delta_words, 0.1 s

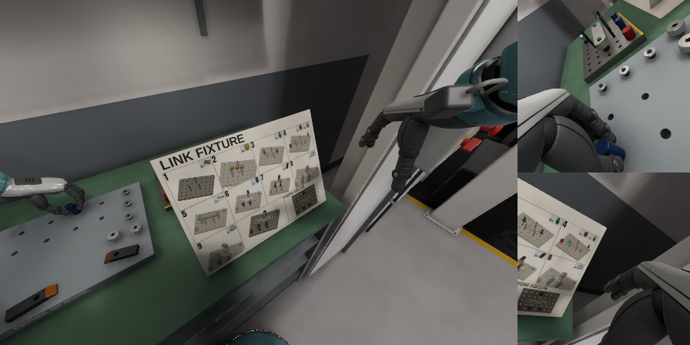R 217 198 237, 0 100 0, 3 0 100, 96, tips 15 -12 123, 21 106 124, 4 106 125. L -554 430 296, 0 100 0, -67 0 -74, 13, tips 15 -31 125, 22 -60 126, 4 -58 126. Base. Camera 476, 0 69 72, 100 0 0

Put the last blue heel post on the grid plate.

R right 0 L close 13t501489498i499506499m500502498 B500500500
